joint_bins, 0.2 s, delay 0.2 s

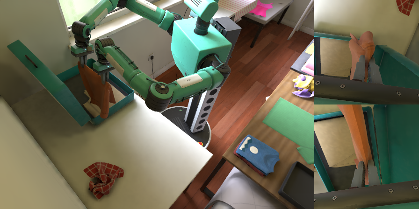R joints 118 25 -116 78 -67 72 -69, 715 -136 1138, 18 9 -98, 89 41 20, 8. L joints 101 18 -86 88 89 -99 4, 629 36 1137, 17 9 -98, 89 42 19, 8. Torso joints 654. Base. Camera 690 846 1896, -27 -58 -77, -93 37 5

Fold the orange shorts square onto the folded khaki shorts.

122 131 130 115 127 127 114 13 126 114 126 107 121 132 121 12 128 128 128 128
